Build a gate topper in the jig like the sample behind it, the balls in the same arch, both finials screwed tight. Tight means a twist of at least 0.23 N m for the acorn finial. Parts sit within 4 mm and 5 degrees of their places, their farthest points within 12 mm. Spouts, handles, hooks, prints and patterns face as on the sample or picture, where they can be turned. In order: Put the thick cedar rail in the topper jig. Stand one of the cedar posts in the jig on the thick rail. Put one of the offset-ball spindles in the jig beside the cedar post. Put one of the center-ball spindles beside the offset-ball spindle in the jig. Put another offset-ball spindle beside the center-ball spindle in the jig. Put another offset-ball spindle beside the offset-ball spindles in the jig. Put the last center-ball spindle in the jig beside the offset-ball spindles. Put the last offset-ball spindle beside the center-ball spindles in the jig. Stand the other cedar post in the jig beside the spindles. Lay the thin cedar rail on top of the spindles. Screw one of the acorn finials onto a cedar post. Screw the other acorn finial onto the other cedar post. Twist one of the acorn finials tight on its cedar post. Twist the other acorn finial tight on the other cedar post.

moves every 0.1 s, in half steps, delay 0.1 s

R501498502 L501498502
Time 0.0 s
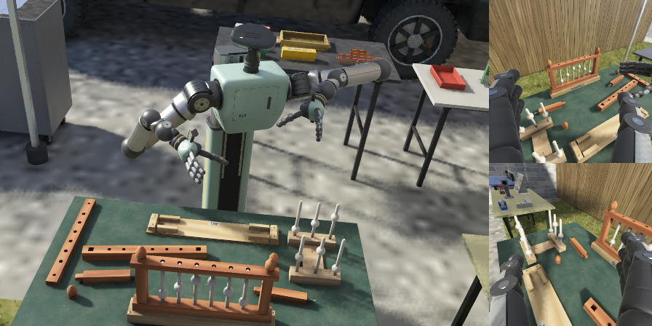C535 R494768626579524444445487417126t500425645i523574647m500574647r477574647e408806705 L569733645454525415414512550126t500576645i523426647m500426647r477426647e660717755

hold
R503500503
R505500502500496500500 L500500504
R509502500500494500500
R513504499501492502500e506500484
R519506498501492502500e508500479
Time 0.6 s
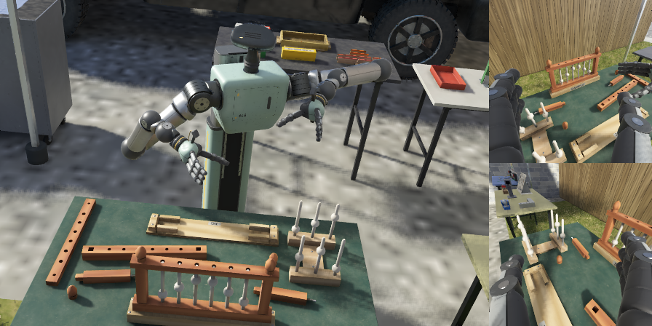C535 R496769626581525447448487415126t500425645i523574647m500574647r477574647e409806703 L568733646454525415414512550126t500576645i523426647m500426647r477426647e661717755

R523508498503490501500e509498476
R526510500503486503500e508496473
R529512501503484503500e509494470
R532514499503484503500e510494469
R534516498502482504500e512494467
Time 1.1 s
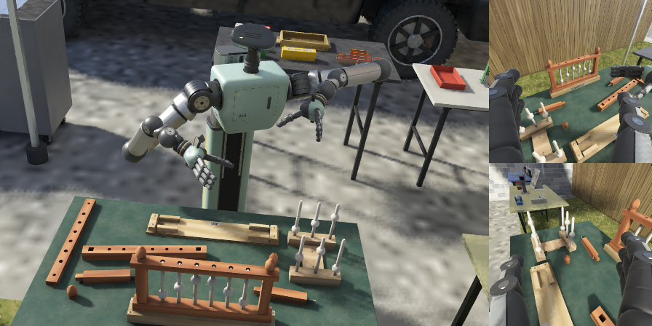C535 R504773625586528458460489409126t500425645i523574647m500574647r477574647e411805696 L568733645454525415414512550126t500576645i523426647m500426647r477426647e661717755

R537518499502480505500e514490461
R539520500502478505500e515488459
R542522501503478507500e515484459
R540526502503478507500e515482459
R541528504503476507500e516480458
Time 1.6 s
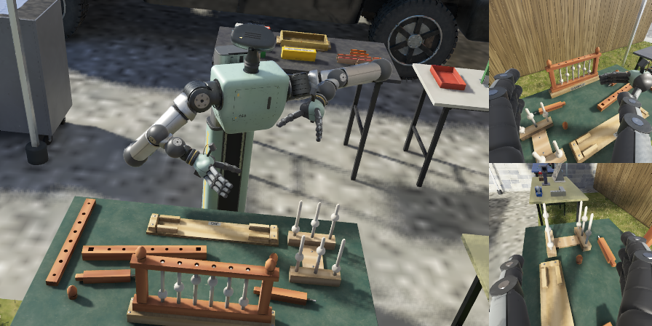C535 R515779625591535477479489403126t500425645i523574647m500574647r477574647e415802686 L568733645454525415414512550126t500576645i523426647m500426647r477426647e660717755

R539530505504474509500e517478455
R537532504505476511500e517474453
R534536503503476512500e517470453
R530540504504474514500e516468456
R523540503504476514500e516466458
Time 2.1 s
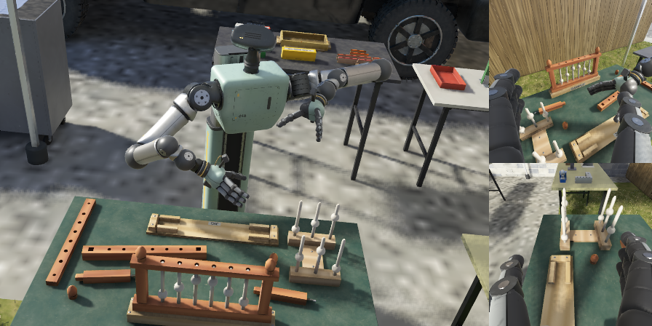C535 R524789625590544500504492400126t500425645i523574647m500574647r477574647e419795674 L569733645454525415414512550126t500576645i523426647m500426647r477426647e660717755

R516542502504478514500e515464460
R508544499505480515500e514460461
R500544496505480515500e514456461
R490544493504482518500e513456466
R483544490504484518500e510454469
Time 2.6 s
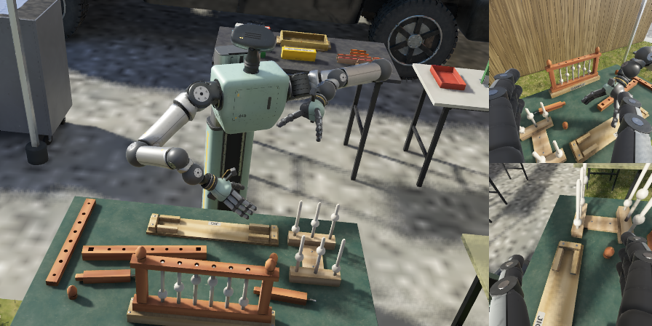C535 R525802624580556519524499403126t500425645i523574647m500574647r477574647e422784664 L569733645454525415414512550126t500576645i523426647m500426647r477426647e660717755

R477544488505486515500e509454472
R469542483505488515500e510454474
R463538481503490516500e509452476
R457536477502494514500e506454480
R452534475502496514500e506456484
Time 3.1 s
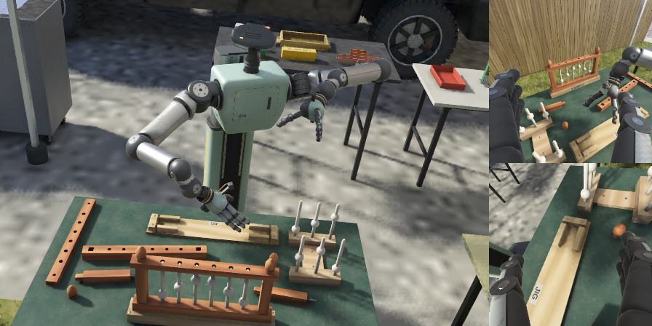C535 R516814619569566529533507406126t500425645i523574647m500574647r477574647e423772658 L569733645454525415414512550126t500576645i523426647m500426647r477426647e661717755

R447532473499496513500e506456484
R441528471499498513500e505456487
R437524471499500512500e502460490
R431520467497502512500e501458493
R426514467497504512500e502462495
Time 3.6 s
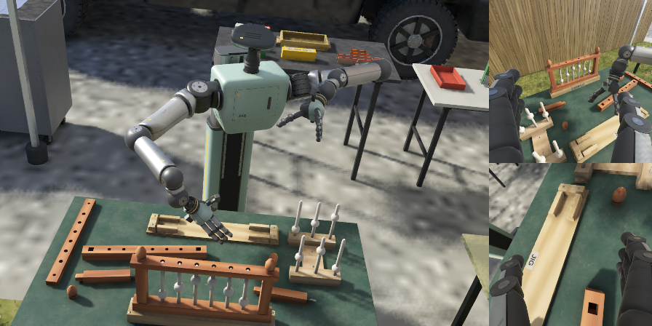C535 R499821611561573530533510406126t500425645i523574647m500574647r477574647e423760656 L569733645454525415414512550126t500576645i523426647m500426647r477426647e661717756

R421510469496506511500e497464497
R420508472496506511500e497468497
R417502471496506511500e502466499
R415498472495506509500e499468498
R417494475493508510500e493468505
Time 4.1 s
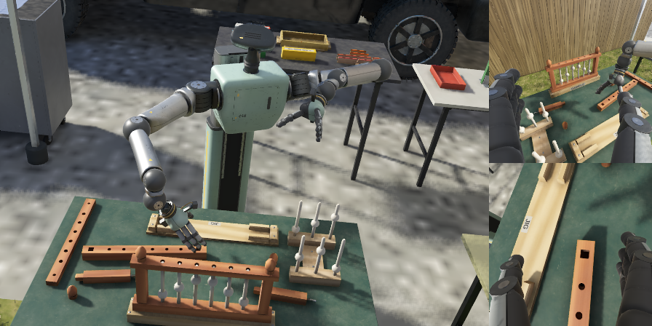C535 R477823602556579524527510404126t500425645i523574647m500574647r477574647e422751657 L568733645454525415414512550126t500576645i523426647m500426647r477426647e660717756

R414492479493508510500e493474503
R418490482492508508500e496474506
R424490485494508507500e495478504
R425486487494508507500e498476505
R428486490494506507500e497480503
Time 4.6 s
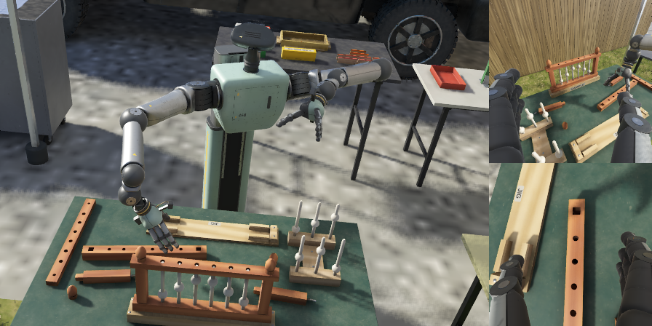C535 R454821596552584515519506402126t500425645i523574647m500574647r477574647e419744659 L568733645454525415414512550126t500576645i523426647m500426647r477426647e661717755

R432482490494506507500e501478502
R438486494494506507500e499486503
R446486495493506505500e498486505
R454486499495506504500
R459486501495504504500
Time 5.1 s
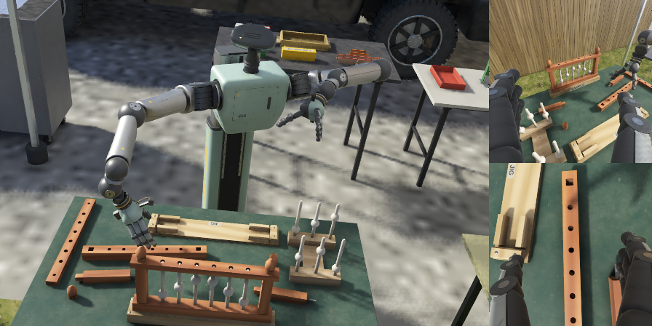C535 R438818594549587508513501401126t500425645i523574647m500574647r477574647e417740661 L568733645454525415414512550126t500576645i523426647m500426647r477426647e661717755

R466488502497504503500
R474490500497502503500
R481492502499502503500
R488494503
hold
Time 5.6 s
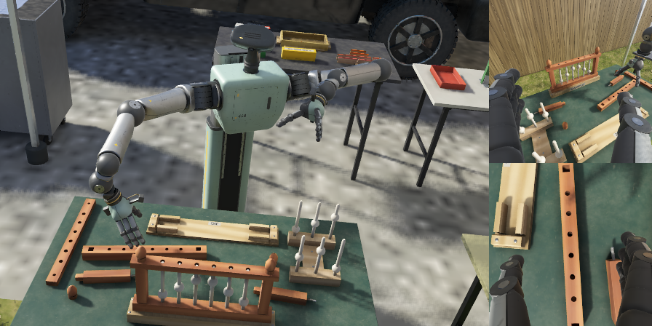C535 R431816594547588505510500401126t500425645i523574647m500574647r477574647e417739661 L568733645454525415414512550126t500576645i523426647m500426647r477426647e661717756

R502498504498500501500
R502498504
hold
hold
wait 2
R502496505
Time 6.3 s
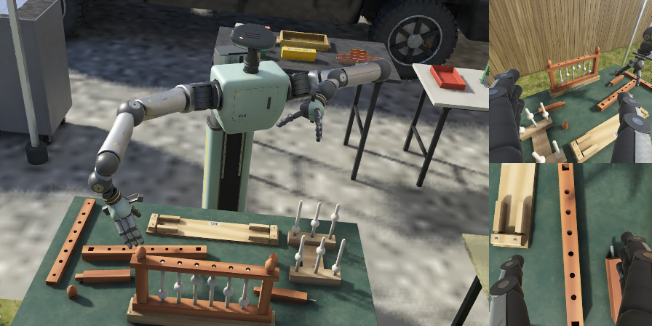C535 R431816594547588504510499401126t500425645i523574647m500574647r477574647e416739662 L568733645454525415414512550126t500576645i523426647m500426647r477426647e661717756

R503494507
hold
hold
hold
R503514503t500501500i500499500m500499500r500499500
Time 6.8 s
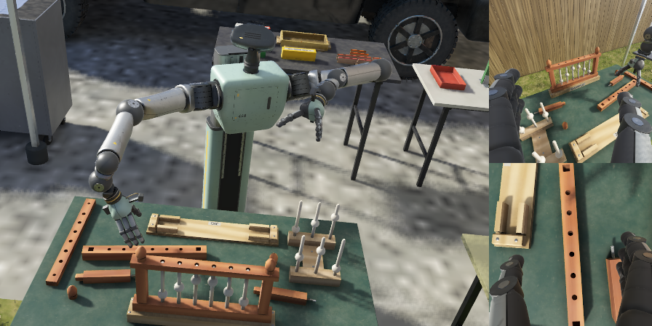C535 R431816594547588504510499401126t500425645i523574647m500574647r477574647e415739663 L568733645454525415414512550126t500576645i523426647m500426647r477426647e661717756

R503534503t500505500i500495500m500495500r500495500
R504558505t500508500i500492500m500492500r500492500e494522501
R507576506t500510500i500490500m500490500r500490500e492528501
R511578506t500510500i500490500m500490500r500490500e497532499
R513568505t500508500i500490500m500490500r500490500
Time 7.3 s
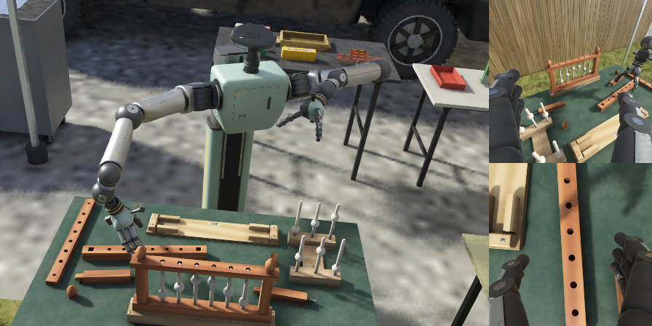C535 R432832594547588505511500401109t500435646i523562647m500562647r477562647e414745663 L568733645454525415414512550126t500576645i523426647m500426647r477426647e661717755

R519558505498502501500t500507499i500490499m500490499r500490499
R522546506t500506499i500489499m500489499r500489499
R519532505t500506500i500489500m500489500r500489500
R515522504t500507499i500489500m500489500r500489500
R508510503t500508499i500489500m500489500r500489500
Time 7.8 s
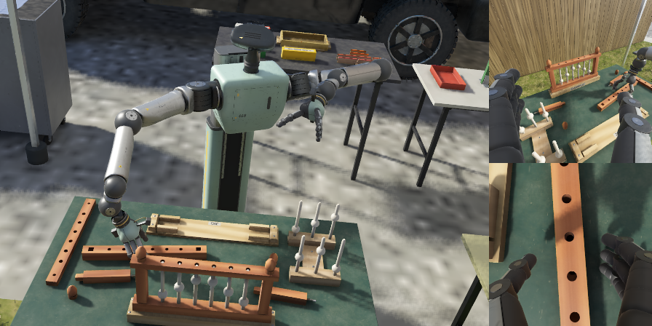C535 R437844595547588504510499400083t500445645i523546647m500546647r477546647e413751663 L568733646454525415414512550126t500576645i523426647m500426647r477426647e661717756

Rt500509500i500489500m500489500r500489500
Rt500510500i500495500m500495500r500495500
Rt500510500i500495500m500495500r500495500
Rt500510500i500496500m500496500r500496500
Rt500510500
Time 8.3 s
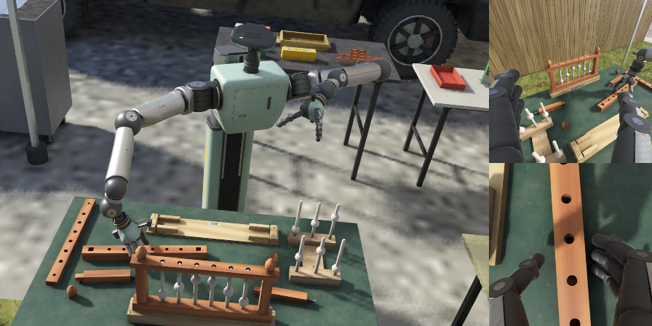C535 R437845595547588504510499400060t500458645i523535646m500535646r477535646e413751663 L568733645454525415414512550126t500576645i523426647m500426647r477426647e661717755

Rt500504500i500497500m500497500r500497500
Rt500514498i500491499m500491499r500491499
R502498504t500501500i500498500m500498500r500498500
R503500503t500503500i500497500m500497500r500497500
Rt500503501i500496501m500496501r500496501
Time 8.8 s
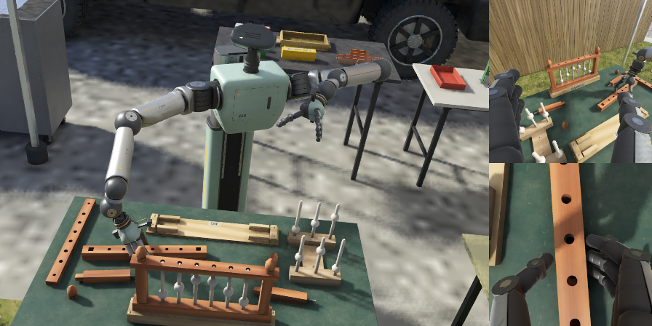C535 R437845595547588504510499400046t500466645i523530646m500530646r477530646e413751663 L568733645454525415414512550126t500576645i523426647m500426647r477426647e661717755

hold
R501498502t500505500i500495500m500495500r500495500
Rt500505500i500494500m500494500r500494500
Rt500505500i500494500m500494500r500494500
Rt500501500i500499500m500499500r500499500
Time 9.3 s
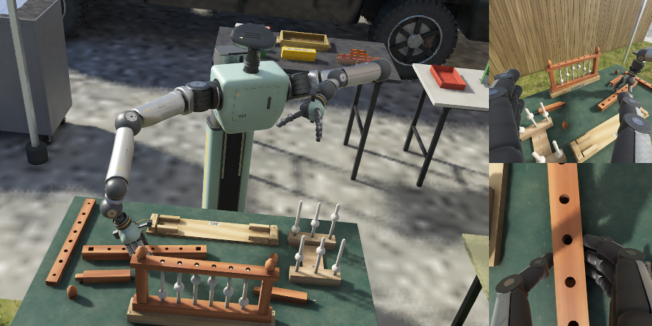C535 R438845595547588504510499400035t500471645i523523647m500523647r477523647e413751663 L568733645454525415414512550126t500576645i523426647m500426647r477426647e661717755

Rt500514496i500494498m500494498r500494498
Rt500526489i500487495m500487495r500487495
Rt500533485i500483494m500483494r500483494
hold
Rt500532486i500482494m500482494r500482494
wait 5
R502492504
R502476504
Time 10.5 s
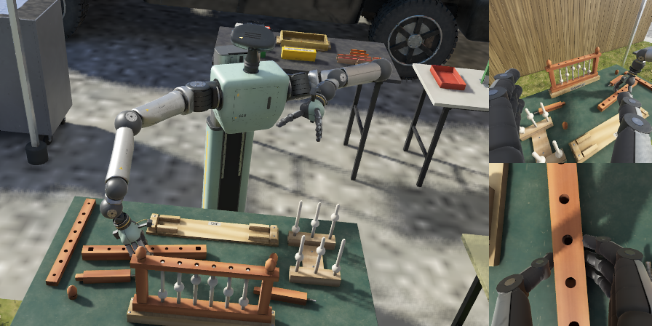C535 R437845595547588504510499400032t500473644i523523647m500523647r477523647e413751663 L568733645454525415414512550126t500576645i523426647m500426647r477426647e661717756

R504454505
R515428513
R530416524500502500500
R557434540500504500500
R578462553501504502500
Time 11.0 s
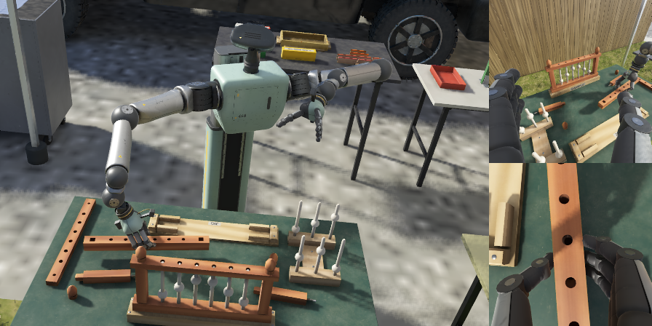C535 R441832597547588503509499400032t500473644i523523647m500523647r477523647e409747668 L568733645454525415414512550126t500576645i523426647m500426647r477426647e661717756

R587486560503504501500
R590496561502506499500
R588500562499506498500
R591500563499506498500
R588500562499506498500
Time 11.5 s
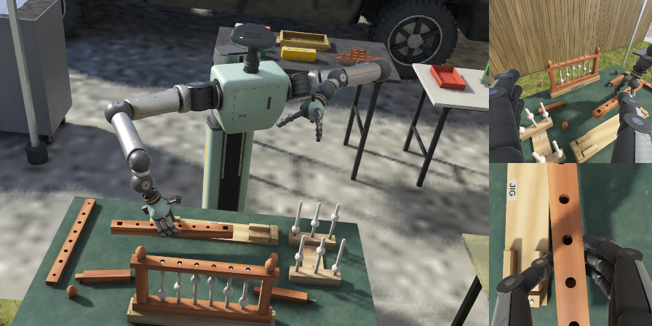C535 R466828614547588501503499400032t500473644i523523647m500523647r477523647e400750679 L568733645454525415414512550126t500576645i523426647m500426647r477426647e661717755

R588500562500504500500
R589500564502504499500
R588502562501506497500
R587504558499506498500e515494480
R575508550500504500500e522492471
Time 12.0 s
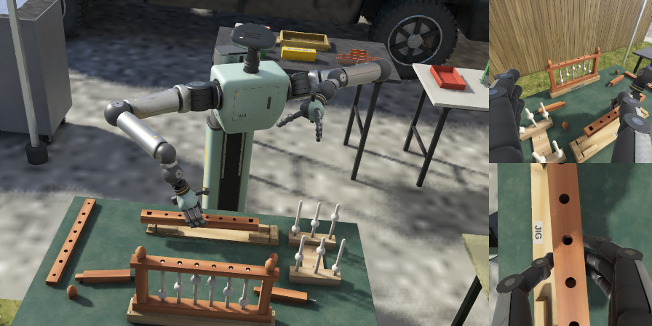C535 R490830629547588499498500400032t500473644i523523647m500523647r477523647e401750677 L568733645454525415414512550126t500576645i523426647m500426647r477426647e661717755

R548516534e516496476
R521524517
R505516507
hold
R499498503499502498500
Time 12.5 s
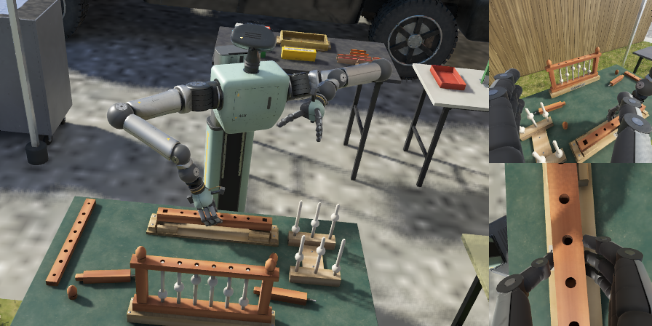C535 R499834635547588498497500400032t500473644i523523647m500523647r477523647e404750674 L568733645454525415414512550126t500576645i523426647m500426647r477426647e661717755

hold
R501498502500500500500
hold
R500502500
R500506500497502499500
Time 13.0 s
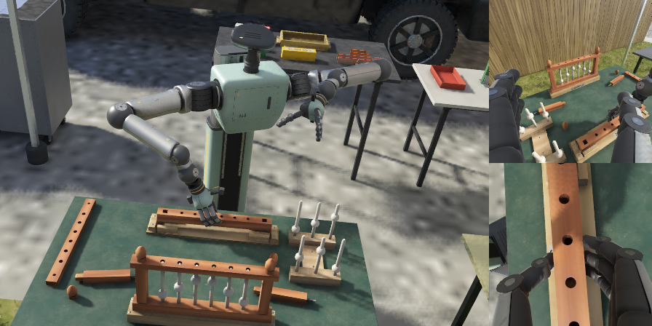C535 R499834635547588498496500400032t500473644i523523647m500523647r477523647e404750674 L568733645454525415414512550126t500576645i523426647m500426647r477426647e661717755

R500508500497504499500
R499510503
R500508500
R501508502
R499508503
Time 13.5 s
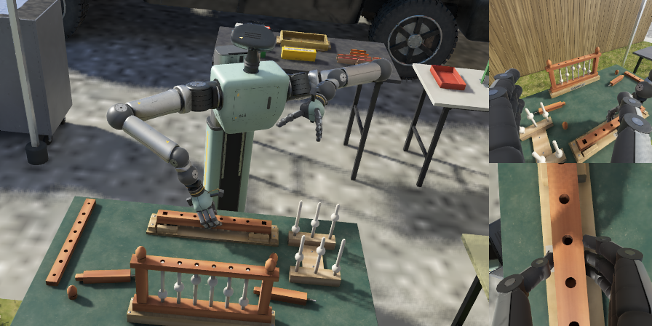C535 R499837634548588496495499400032t500473644i523523647m500523647r477523647e404751674 L568733646454525415414512550126t500576645i523426647m500426647r477426647e661717755

R499508503
R501506502
R503504501
R503504501
R502504504
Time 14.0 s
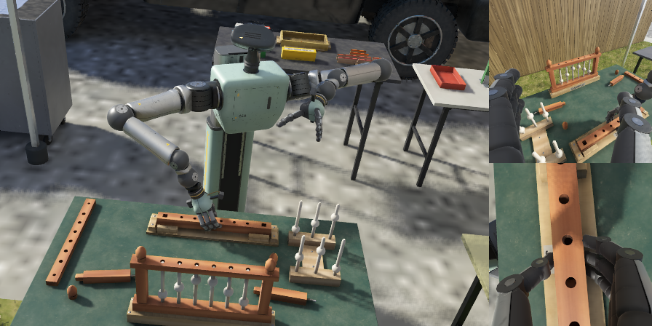C535 R499840634547588496495499400032t500473644i523523647m500523647r477523647e404751673 L568733645454525415414512550126t500576645i523426647m500426647r477426647e661717755

R500504504
R498504505
R497504503
R498504501
R500504500
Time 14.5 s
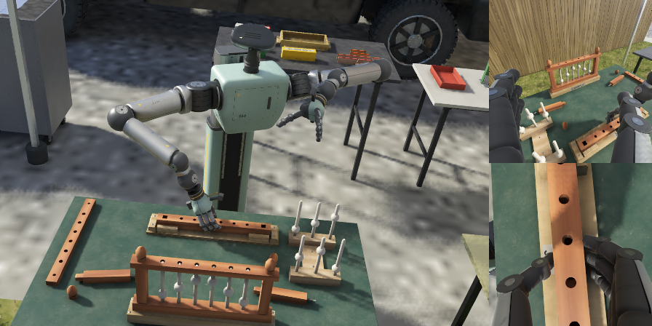C535 R499842635548588496495499400032t500473644i523523647m500523647r477523647e404752673 L569733645454525415414512550126t500576645i523426647m500426647r477426647e661717755

R503506501
R502504504
hold
R499502503
hold
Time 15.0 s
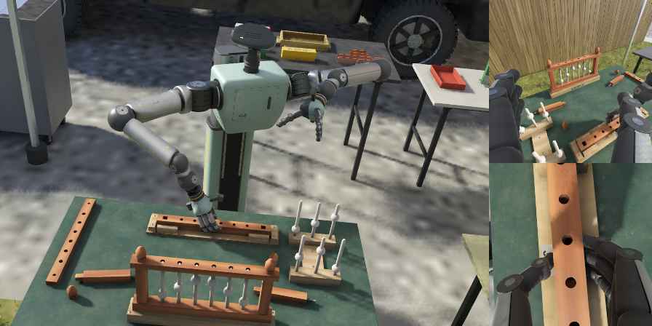C535 R499842634548588496495498400034t500472645i523523647m500523647r477524647e404752673 L569733646454525415414512550126t500576645i523426647m500426647r477426647e661717755

hold
Rt500518494i500490497m500490497r500490497
R501500502t500502500i500499500m500499500r500499500
Rt500499500i500501500m500501500r500501500
hold
Rt500500499i500501500m500501500r500501500
Rt500500499i500501500m500501500r500501500
Rt500496500i500505500m500504500r500504500
R499496503t500492501i500509500m500509500r500509500
R495478502t500492501m500508500r500508500
R487456501t500496501m500505500r500505500
R478432494498498505500t500500501
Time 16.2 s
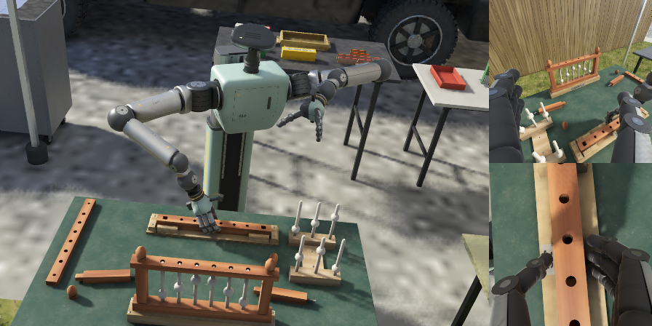C535 R498840635548588496495499400050t500464645i523532647m500532647r477532647e403751675 L568733645454525415414512550126t500576645i523426647m500426647r477426647e661717755

R472420486497494512500t500502500
R478444464492490526500e525466467
R486482443488486538500e563458431
R494506433488484542500
R499516433491482543500
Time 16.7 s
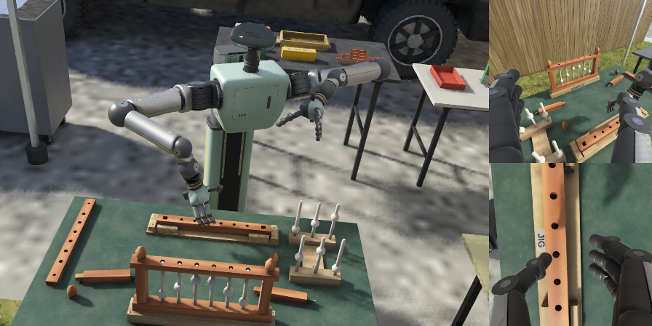C535 R492828625529596493504492400050t500465645i523533647m500533647r477533647e412744665 L568733646454525415414512550126t500576645i523426647m500426647r477426647e660717755

R498522435491482543500
R496528436493482544500
R496536436493482544500
R499550437495482544500
R498570440496484541500e628522453
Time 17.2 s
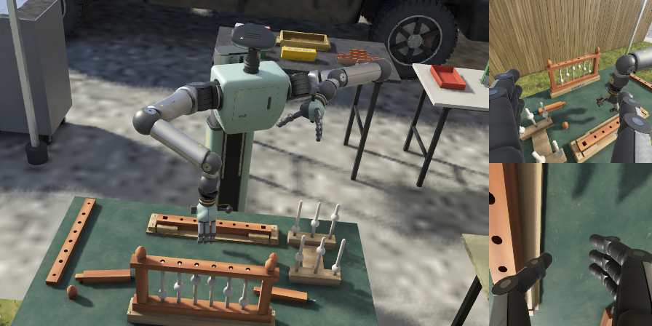C535 R490836606490599489524492403050t500465645i523533647m500533647r477533647e442740647 L568733646454525415414512550126t500576645i523426647m500426647r477426647e660717755

R496586447498486536500e624540463
R497596462499490527500e603552476 L499498503
R496606476499492518500
R497502499500500500500i500507505
Ri500508505
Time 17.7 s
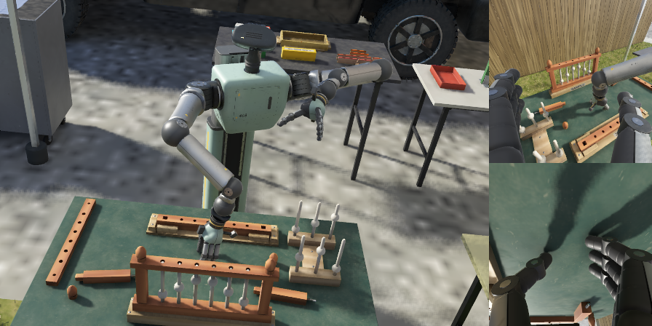C535 R490847596471595485533495406050t500465645i523527643m500533647r477533647e458744642 L569732646454524415414512550126t500576645i523426647m500426647r477426647e660717756

Ri500509504
Ri500511504
Ri500513504
Ri500514504
R496506502i500514503
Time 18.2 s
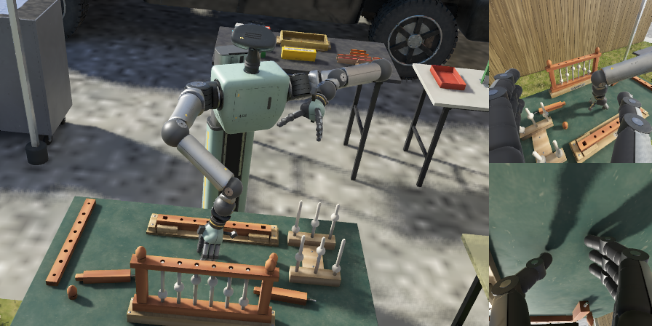C535 R490847595471595485533495406050t500466645i523527646m500533647r477533647e458744642 L569733646454525415414512550126t500576645i523426647m500426647r477426647e660717755

R496504502i500515503
R496504502i500516502
R497502503i500516502
R497502503
R499500503i500513501
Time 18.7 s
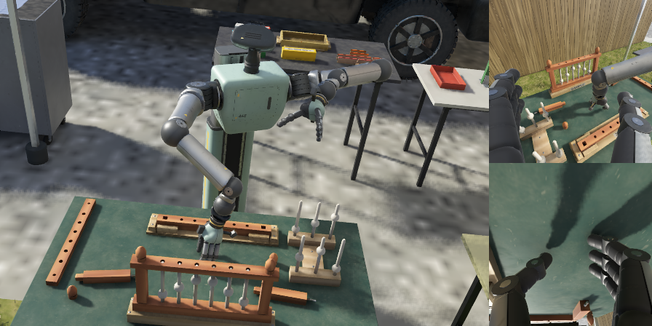C535 R490846596471594485533496406050t500466645i523534648m500533647r477533647e458744642 L569733646454525415414512550126t500576645i523426647m500426647r477426647e660717755

R499498503 L499496503
R499490503i500506500e504490498 L499486503e501486497
R499474503i500501500e504476498 L499472503e501474497
R499460503i500492499e504462498 L497460503e500462496
R498454505i500489499e504458498 L498454505e498458496
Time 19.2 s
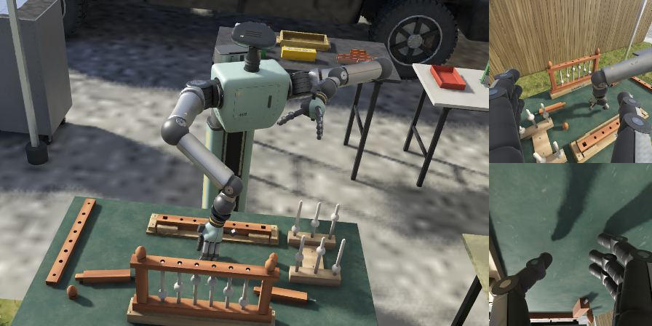C535 R490843596471594486533496406050t500466645i523544648m500533647r477533647e458739642 L569729645454525415414512550126t500576645i523426647m500426647r477426647e660712756

R499444503i500491499e502452499 L499444503e499452498
R499444503i500495499e502452499 L501444502e499452498
R498450501e504454498 L499452503e498456496
R499458503e504460500 L499458503e500460496
R501458502e504462498 L499458503e500460496
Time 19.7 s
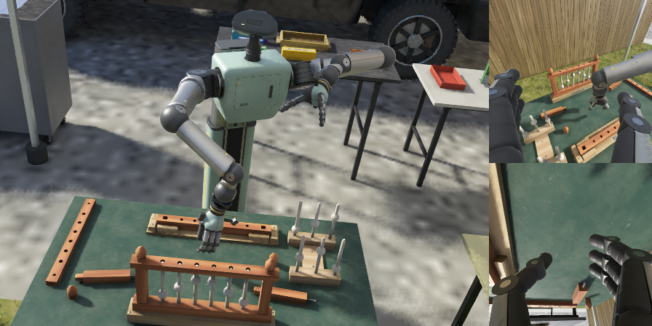C535 R489829596471594486533496406050t500466645i523533647m500533647r477533647e458726642 L569715646454525415414512550126t500576645i523426647m500426647r477426647e660700756

R501452502e504456498 L499452503e499454498
R499454503e504456500 L499454503e499456498
R499458503e504460500 L499458503e500460496
R499456503e504460498 L499456503e500460496
R498458501e504462498 L499458503e500460496
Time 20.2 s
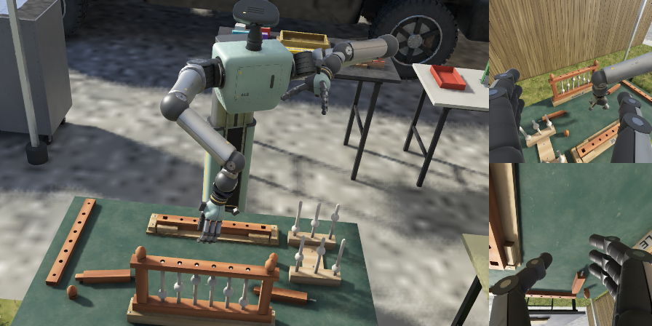C535 R489817596471595486533496406050t500466645i523533647m500533647r477533647e458714642 L569704646454525415414512550126t500576645i523426647m500426647r477426647e660688756

R500454500e504458500 L499454503e499458498
R499458503e506460499 L499458503e499460498
R500460504e504464498 L499460503e500464496
R499460503e504464498 L499460503e500462496
R498464501e506464499 L499464503e501462497
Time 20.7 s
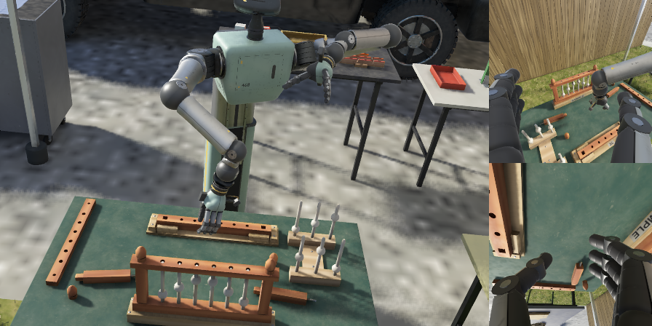C535 R490806596471595486533496406050t500466645i523533647m500533647r477533647e458703642 L569692645454525415414512550126t500576645i523426647m500426647r477426647e660677756

R499474503e508470499 L499472503e503468497
R501484502e508482499 L499484503e502482495
hold
R499498503
hold
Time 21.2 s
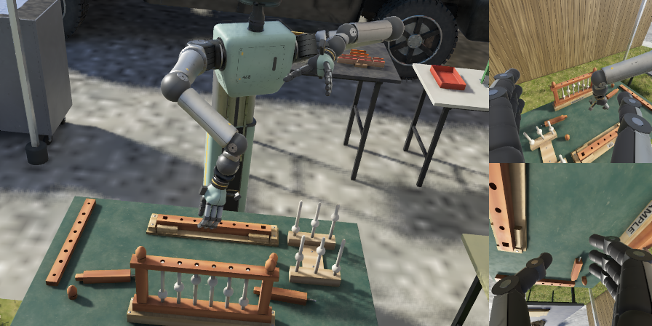C535 R490802596471594486533496406050t500466645i523533647m500533647r477533647e458698642 L569688645454525415414512550126t500576645i523426647m500426647r477426647e660672755

hold
hold
B502497498
B508489491
B517478482
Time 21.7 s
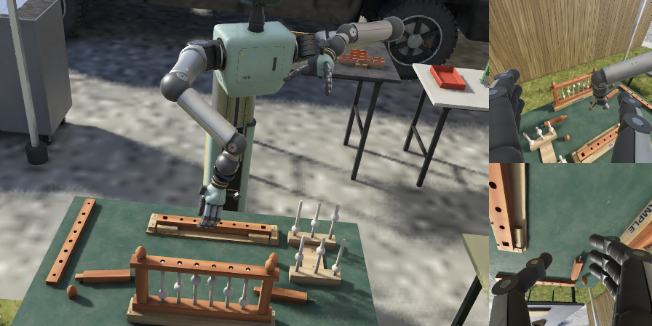C535 R487801595470594486532496405050t500466645i523533647m500533647r477533647e456698641 L567687645453524415415512551126t500576645i523426647m500426647r477426647e659672752

B525467473
B530458467
B533453463
B535450461
B534451461
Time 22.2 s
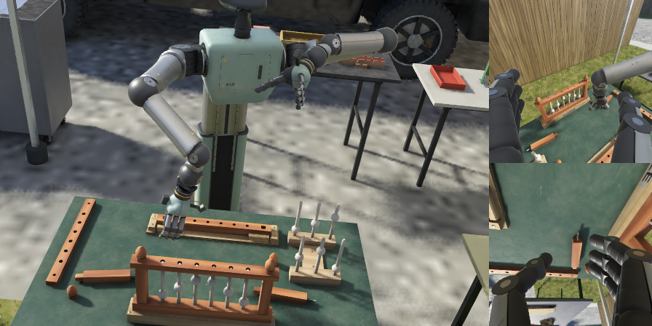C535 R450802576469594490520496402050t500466645i523533647m500533647r477533647e425698627 L535688614443525422422512561126t500576645i523426647m500426647r477426647e641672712

B530458466
B526464471
L508496509 B519474479
B510486488
hold
